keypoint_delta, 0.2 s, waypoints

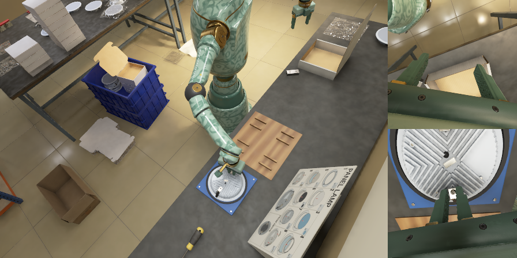R 11 1027 414, 0 100 0, -86 0 52, 14. L 502 901 1283, 1 100 0, 97 -1 26, 80. Base. Camera 1087, -14 83 54, 99 17 0

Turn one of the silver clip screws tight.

R500500500504499515494499485 L500500500 B500500500
